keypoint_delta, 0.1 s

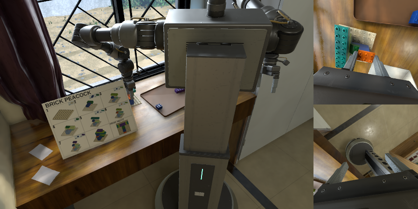R 538 708 989, -6 94 -35, 23 -32 -92, 110. L -211 847 1160, 0 100 0, 48 0 -87, 47. Base. Camera 924, -3 63 78, 100 5 0

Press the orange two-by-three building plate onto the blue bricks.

R500499500 L500500500508500485492501515 B500500500
